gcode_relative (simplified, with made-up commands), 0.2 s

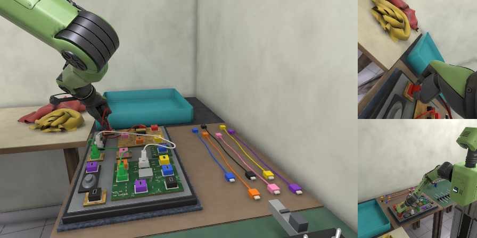R 329 -429 65, -3 -38 -93, 99 -11 1, 5, tips 12 33 123, 16 61 126, 7 45 62, -10 43 56. Base. Camera -525 -492 359, 92 -23 -32, -25 -97 -1

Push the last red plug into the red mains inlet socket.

G91 G1 X0.0 Y0.0 Z0.0 A0.0 B0.0 C0.0 S0.0
